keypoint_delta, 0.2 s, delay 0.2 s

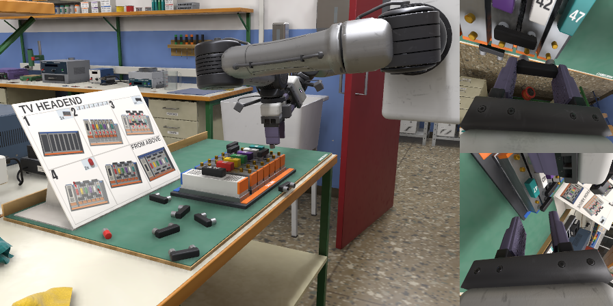R 158 226 1420, -52 65 -56, -44 -76 -47, 37. L 130 284 1284, 9 100 2, 32 -5 94, 54. Base. Camera 417, 0 25 97, 100 1 0

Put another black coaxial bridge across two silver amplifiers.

R515502519499500499499500499 L519515504485504482474497508 B500500500
